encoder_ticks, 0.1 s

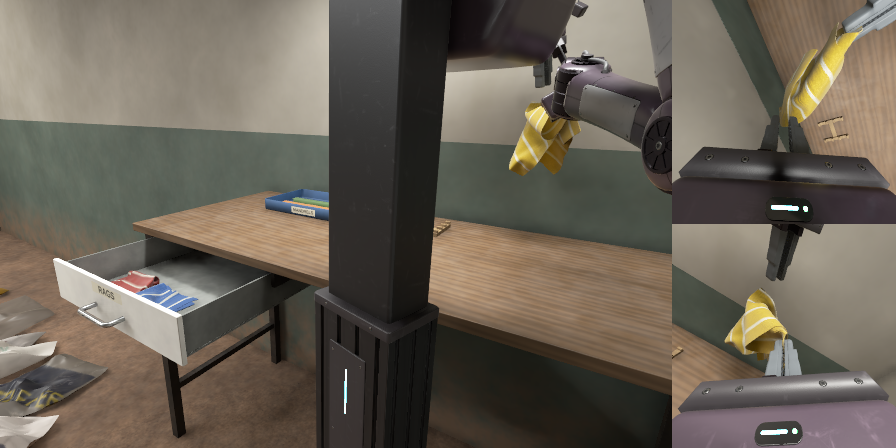R joints -20 22 -38 135 22 -28 -37, 452 -33 1208, 91 36 -21, 41 -72 55, 2. L joints 123 24 -116 97 -66 16 59, 548 75 1267, 25 -7 -97, -94 24 -25, 13. Torso joints 944. Base. Camera -515 -378 1202, 62 73 -28, 76 -65 0
1822,2298,1619,3583,2302,1728,1630,2,3443,2317,734,3146,1292,2227,2715,13,944,0,0,2048

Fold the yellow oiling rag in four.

1847,2310,1638,3612,2277,1638,1621,0,3445,2314,733,3147,1289,2226,2717,23,944,0,0,2048
